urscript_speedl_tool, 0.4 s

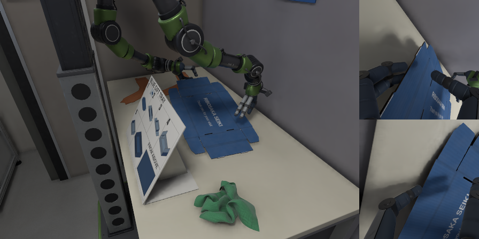R 306 567 951, -10 99 -11, -66 -14 -73, 88, tips 0 -3 143, 12 98 133, -12 106 126. L 67 503 1229, 83 56 3, 48 -69 -54, 40, tips 0 29 129, 12 -28 130, -12 -28 131. Base. Camera 625, -2 53 85, 100 4 0

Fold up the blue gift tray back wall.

speedl(in_tool([-0.003, -0.003, 0.034, -0.04, 0.00, 0.00]), a=5) # right
rq_move(78) # right
set_thumb([0.000, 0.000, 0.000]) # right
set_index([0.000, 0.000, 0.000]) # right
set_middle([0.000, 0.000, 0.000]) # right
speedl(in_tool([0.000, 0.000, 0.000, 0.00, 0.00, 0.00]), a=5) # left
rq_move(175) # left
set_thumb([0.000, 0.000, 0.000]) # left
set_index([0.000, 0.000, 0.000]) # left
set_middle([0.000, 0.000, 0.000]) # left
set_base([0.000, 0.000, 0.000])
